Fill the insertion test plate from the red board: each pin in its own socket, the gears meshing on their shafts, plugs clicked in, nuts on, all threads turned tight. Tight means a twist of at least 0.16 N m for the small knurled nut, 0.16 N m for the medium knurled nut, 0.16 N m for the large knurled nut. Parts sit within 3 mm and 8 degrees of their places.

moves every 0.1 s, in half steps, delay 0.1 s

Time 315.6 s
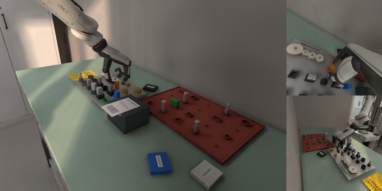C528 R475584445498600503589500545021t521537676i522597678m509562604r486558593l469556583e424476334

R541454482
R564462472500498500500
R580476465500496500500
R593488459500494500500
R597492458500494500500
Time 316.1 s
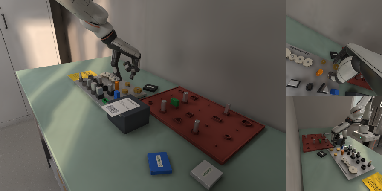C528 R490575439498600502588500547021t521537676i522597678m509562605r486557594l470555585e430472328

R601496456500496498500
R601496456500496498500
R601496454500496500500
R599496454500496498500
R601496456500496498500
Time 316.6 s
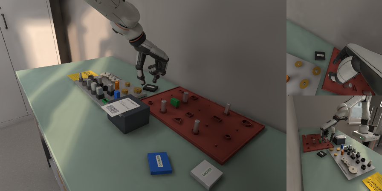C528 R515574428498600501586501551021t521537676i522597678m509562605r486557594l470555585e438473325

R599496456500496498500
R601496456502496498500
R601496456502496498500
R601496456500496498500
R601496456
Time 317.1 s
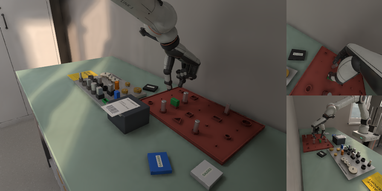C528 R542574417498600501584501555021t521537676i522597678m509562605r486557594l470555585e451478322

R601496456500496498500
R601496456
R599496456502496498500
R595498458502496498500
R588498461500496496500
